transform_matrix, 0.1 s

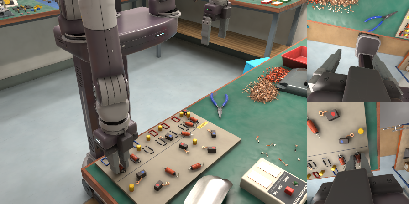R 408 -328 27, 1 0 -100, 0 -100 0, 19. L 288 215 202, -1 0 -100, 0 -100 0, 94. Base. Camera 819 -596 526, -61 58 -54, 69 72 -1
right matrix: 1.000 -0.004 0.006 0.408 -0.004 -1.000 0.002 -0.328 0.006 -0.002 -1.000 0.027; gripper: 0.019
left matrix: 1.000 0.000 -0.007 0.288 0.000 -1.000 -0.003 0.215 -0.007 0.003 -1.000 0.202; gripper: 0.094
base: 0.000 0.000 0.000

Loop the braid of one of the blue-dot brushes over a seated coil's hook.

right matrix: 1.000 -0.004 0.007 0.408 -0.004 -1.000 0.002 -0.328 0.007 -0.002 -1.000 0.037; gripper: 0.026
